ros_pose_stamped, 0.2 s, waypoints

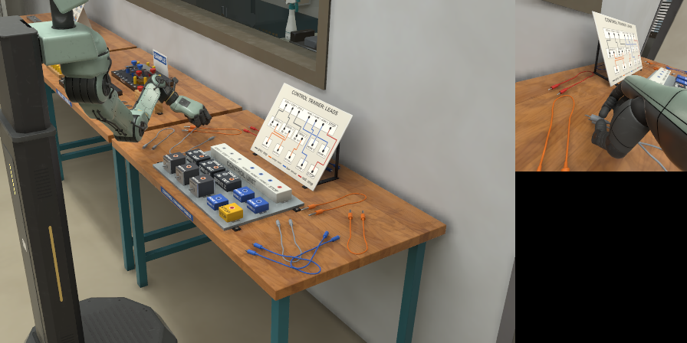R 667 413 65, 45 9 -89, 43 -89 13, 0, tips 23 43 129, 24 67 131, 8 54 76, -13 51 67. Base. Camera -450 -1848 1078, 47 76 -44, 85 -52 1
pose: {position: {x: 0.6675, y: 0.4130, z: 0.0646}, orientation: {x: 0.945, y: 0.229, z: 0.235, w: 0.010}}
gripper: {position: 0.0000}
thumb: {thumb_x: 0.0226, thumb_y: 0.0431, thumb_z: 0.1285}
index: {index_x: 0.0245, index_y: 0.0671, index_z: 0.1311}
middle: {middle_x: 0.0080, middle_y: 0.0544, middle_z: 0.0756}
ring: {ring_x: -0.0134, ring_y: 0.0514, ring_z: 0.0671}
base: {forward: 0.0000, left: 0.0000, turn_left: 0.000}

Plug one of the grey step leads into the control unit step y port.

pose: {position: {x: 0.6655, y: 0.3938, z: 0.0868}, orientation: {x: 0.945, y: 0.264, z: 0.190, w: 0.037}}
gripper: {position: 0.0004}
thumb: {thumb_x: 0.0246, thumb_y: 0.0541, thumb_z: 0.1235}
index: {index_x: 0.0265, index_y: 0.0561, index_z: 0.1251}
middle: {middle_x: 0.0080, middle_y: 0.0543, middle_z: 0.0760}
ring: {ring_x: -0.0134, ring_y: 0.0515, ring_z: 0.0671}
